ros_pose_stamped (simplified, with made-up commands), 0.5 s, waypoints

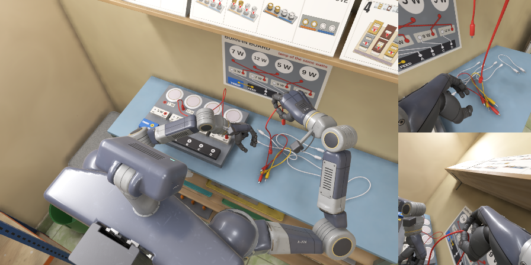R 506 -164 401, 31 56 -77, 38 67 64, 0, tips 18 38 106, 19 51 108, 7 45 63, -10 43 56, -22 42 51. L 489 -90 125, -20 -46 -87, -93 38 1, 25, tips 15 -27 124, 24 -66 125, 7 -67 125, -10 -40 66, -21 -39 59. Base. Camera -107 -304 1202, 44 33 -83, 48 -87 -9
right_pose: {position: {x: 0.5059, y: -0.1636, z: 0.4011}, orientation: {x: 0.241, y: 0.909, z: 0.331, w: 0.082}}
right_gripper: {position: 0.0000}
right_thumb: {thumb_x: 0.0181, thumb_y: 0.0381, thumb_z: 0.1061}
right_index: {index_x: 0.0192, index_y: 0.0514, index_z: 0.1077}
right_middle: {middle_x: 0.0068, middle_y: 0.0450, middle_z: 0.0631}
right_ring: {ring_x: -0.0100, ring_y: 0.0430, ring_z: 0.0559}
right_little: {little_x: -0.0216, little_y: 0.0419, little_z: 0.0508}
left_pose: {position: {x: 0.4894, y: -0.0901, z: 0.1251}, orientation: {x: 0.539, y: -0.802, z: 0.140, w: 0.216}}
left_gripper: {position: 0.0246}
left_thumb: {thumb_x: 0.0154, thumb_y: -0.0269, thumb_z: 0.1239}
left_index: {index_x: 0.0237, index_y: -0.0661, index_z: 0.1252}
left_middle: {middle_x: 0.0067, middle_y: -0.0669, middle_z: 0.1250}
left_ring: {ring_x: -0.0096, ring_y: -0.0400, ring_z: 0.0661}
left_little: {little_x: -0.0213, little_y: -0.0388, little_z: 0.0592}
base: {forward: 0.0000, left: 0.0000, turn_left: 0.000}

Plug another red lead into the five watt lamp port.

right_pose: {position: {x: 0.5053, y: -0.1637, z: 0.4011}, orientation: {x: 0.242, y: 0.909, z: 0.330, w: 0.082}}
right_thumb: {thumb_x: 0.0185, thumb_y: 0.0446, thumb_z: 0.1026}
right_index: {index_x: 0.0211, index_y: 0.0440, index_z: 0.1030}
right_middle: {middle_x: 0.0068, middle_y: 0.0451, middle_z: 0.0631}
right_ring: {ring_x: -0.0099, ring_y: 0.0426, ring_z: 0.0559}
right_little: {little_x: -0.0209, little_y: 0.0411, little_z: 0.0513}
left_pose: {position: {x: 0.5067, y: -0.0875, z: 0.1132}, orientation: {x: 0.541, y: -0.800, z: 0.143, w: 0.215}}
left_middle: {middle_x: 0.0063, middle_y: -0.0675, middle_z: 0.1248}
left_ring: {ring_x: -0.0097, ring_y: -0.0405, ring_z: 0.0654}
left_little: {little_x: -0.0211, little_y: -0.0388, little_z: 0.0592}
base: {forward: 0.0001, left: 0.0000, turn_left: 0.000}
